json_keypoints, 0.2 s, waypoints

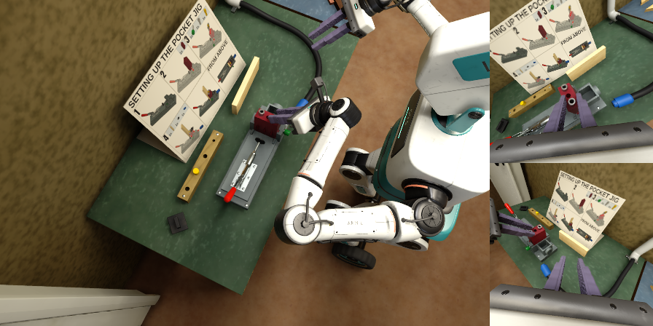R 458 -165 1054, 58 41 -70, 57 -82 0, 29. L 477 71 976, 66 -7 -75, -37 -90 -24, 26. Base. Camera 360 568 2015, 13 -29 -95, -91 -40 0
{"right": {"points": [387.8, -213.9, 1138.7, 443.7, -144.8, 1054.3, 471.9, -185.5, 1054.2]}, "left": {"points": [397.5, 79.4, 1065.2, 468.7, 50.6, 970.2, 485.4, 91.5, 981.3]}, "base": [0.0, 0.0, 0.000]}

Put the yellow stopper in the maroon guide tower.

{"right": {"points": [387.4, -213.4, 1138.0, 443.6, -144.5, 1053.6, 471.8, -185.2, 1053.7]}, "left": {"points": [392.8, 96.0, 1108.2, 461.8, 61.7, 1011.9, 482.9, 112.3, 1025.6]}, "base": [0.0, 0.1, 0.000]}
